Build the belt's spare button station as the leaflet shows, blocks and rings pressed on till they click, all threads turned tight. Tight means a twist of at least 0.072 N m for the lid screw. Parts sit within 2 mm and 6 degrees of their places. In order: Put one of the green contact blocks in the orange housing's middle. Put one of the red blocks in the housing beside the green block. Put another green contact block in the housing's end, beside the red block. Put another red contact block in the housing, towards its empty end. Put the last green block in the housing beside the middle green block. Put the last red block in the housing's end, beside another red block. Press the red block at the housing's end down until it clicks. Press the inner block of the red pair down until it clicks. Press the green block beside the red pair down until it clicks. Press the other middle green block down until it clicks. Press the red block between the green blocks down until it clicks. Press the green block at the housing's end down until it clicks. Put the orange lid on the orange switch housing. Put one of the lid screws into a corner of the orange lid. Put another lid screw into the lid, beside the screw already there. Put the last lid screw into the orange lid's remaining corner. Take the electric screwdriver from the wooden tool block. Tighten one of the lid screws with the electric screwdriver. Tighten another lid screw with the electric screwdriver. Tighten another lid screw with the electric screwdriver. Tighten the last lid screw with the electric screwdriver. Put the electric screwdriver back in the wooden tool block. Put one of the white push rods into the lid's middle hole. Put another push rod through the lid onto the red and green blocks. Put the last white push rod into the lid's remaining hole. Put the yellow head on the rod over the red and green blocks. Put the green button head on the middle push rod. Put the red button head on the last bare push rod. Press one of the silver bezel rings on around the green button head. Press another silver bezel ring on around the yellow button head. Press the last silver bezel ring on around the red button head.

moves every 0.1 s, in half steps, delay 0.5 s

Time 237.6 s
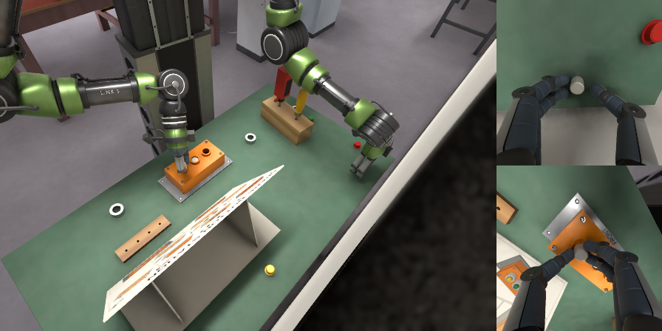C553 R462671381500600501485499599013t500485645i512514646m488516647e385592361 L603685393500600500578500563032t500525646i512476647m488476646e531608442

Lt500498500i500502500m500502500
Lt500495499i500504499m500504499
Lt500497500i500504500m500503500
Rt500503499m500497499 Li500501500m500501500
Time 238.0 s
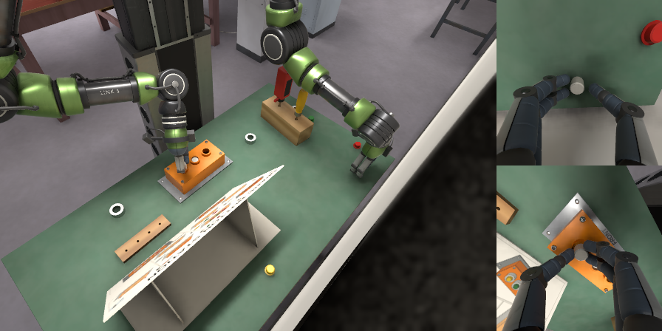C553 R462671381500600501485499599013t500485645i512514646m488516647e384592361 L603685393500600500578500562018t500518646i512483647m488483647e531608442

Lt500496499i500503499m500502499
hold
Lt500495498i500504499m500503499
hold
